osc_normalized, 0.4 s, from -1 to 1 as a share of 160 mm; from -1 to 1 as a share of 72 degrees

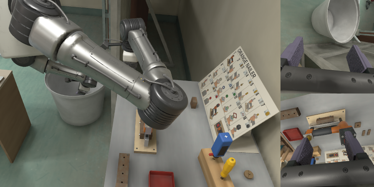R 326 -137 343, 0 0 -100, 34 94 0, 70. L 161 236 -11, -25 65 -72, 38 75 54, 94. Base. Camera 93 -829 891, 28 68 -67, 95 -31 8

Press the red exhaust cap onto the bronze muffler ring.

done
